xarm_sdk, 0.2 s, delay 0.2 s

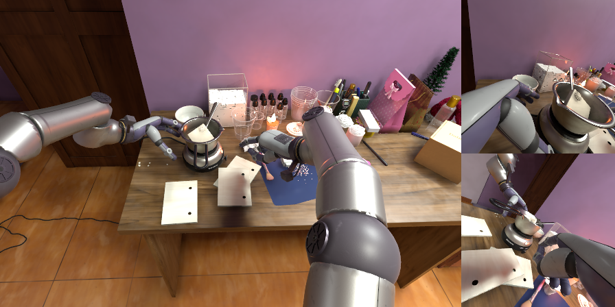R 742 -100 77, 19 24 -95, 58 75 31, 0, tips 36 86 104, 29 124 133, 6 28 84, -11 25 77. L 764 167 67, 10 -76 -64, -99 -14 1, 106, tips 16 12 135, 28 -115 137, 6 -116 138, -18 -116 134. Camera 215 -134 634, 68 16 -71, 25 -97 2
right.set_servo_cartesian([741.5, -99.6, 76.7, 162.2, -0.1, 142.2])
right.set_gripper_position(0)
right.move_thumb(36.1, 85.9, 103.6)
right.move_index(29.4, 124.2, 132.7)
right.move_middle(5.5, 27.6, 83.7)
right.move_ring(-10.6, 24.6, 77.0)
left.set_servo_cartesian([764.3, 166.7, 66.7, 179.0, -50.4, -81.4])
left.set_gripper_position(850)
left.move_thumb(16.4, 12.5, 135.4)
left.move_index(28.4, -114.9, 137.1)
left.move_middle(5.5, -116.0, 137.8)
left.move_ring(-17.7, -116.5, 133.6)

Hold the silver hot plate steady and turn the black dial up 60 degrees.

right.set_servo_cartesian([732.5, -114.1, 101.1, 162.3, -0.2, 142.3])
right.move_thumb(36.1, 85.8, 103.6)
right.move_index(29.3, 124.2, 132.8)
right.move_middle(5.5, 28.0, 83.0)
right.move_ring(-10.5, 24.6, 76.9)
left.set_servo_cartesian([754.3, 241.0, 109.9, 179.0, -50.4, -81.4])
left.move_thumb(16.2, 12.3, 135.8)
left.move_index(28.1, -114.9, 137.2)
left.move_middle(5.5, -116.2, 137.7)
left.move_ring(-17.4, -116.2, 133.3)
